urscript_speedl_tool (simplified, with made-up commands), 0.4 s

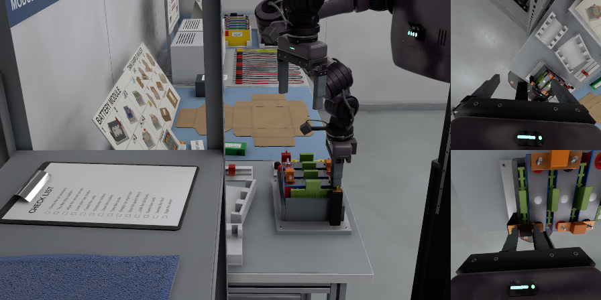R 282 690 1284, 0 100 0, 1 0 100, 32. L 153 391 1107, 0 100 0, -51 0 86, 110. Base. Camera 829, -1 42 91, 100 2 0

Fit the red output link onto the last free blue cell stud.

right: speedl(in_tool([0.052, 0.059, -0.057, 0.00, 0.00, 0.00]), a=5)
right: rq_move(165)
left: speedl(in_tool([-0.001, -0.001, 0.000, 0.00, 0.00, 0.00]), a=5)
left: rq_move(0)
set_base([0.000, 0.000, 0.000])
